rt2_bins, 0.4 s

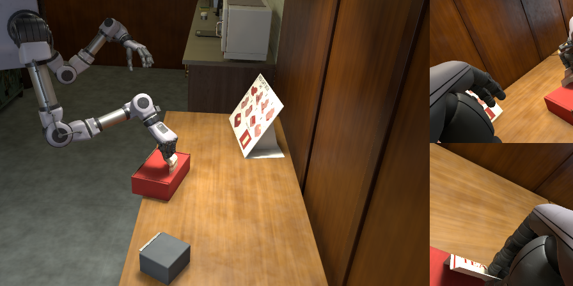R 438 -443 936, 3 -4 -100, 51 -86 5, 4, tips 15 24 124, 20 44 123, 5 43 124, -12 43 57, -28 40 52. L 512 74 1118, -4 -47 -88, -48 78 -40, 78, tips 15 0 125, 25 -93 125, 5 -93 125, -15 -93 122, -38 -93 107. Base. Camera -122 -1708 1763, 45 75 -49, 87 -49 5

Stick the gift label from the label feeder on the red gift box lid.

0 115 142 112 128 128 128 250 128 131 127 128 126 127 128 128 127 128 128 128 128 129 127 128 128 128 128 128 128 49 128 128 128 128 128 128 128 128 128 128 128 128 128 128 128 128 128 128
